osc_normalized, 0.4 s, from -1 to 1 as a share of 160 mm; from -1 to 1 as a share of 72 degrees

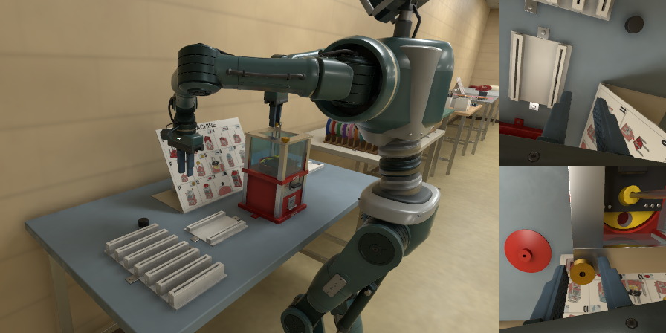R 438 -78 1016, 0 -1 -100, -19 98 -1, 35. L 497 295 901, 0 -2 -100, 100 0 0, 26. Base. Camera -232 909 1255, 58 -74 -33, -77 -63 6

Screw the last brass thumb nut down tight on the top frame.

[0.002, 0.001, 0.001, 0.001, 0.006, 0.529, 0.36, 0.000, 0.000, 0.000, 0.000, 0.000, 0.000, 0.52, 0.000, 0.000, 0.000]
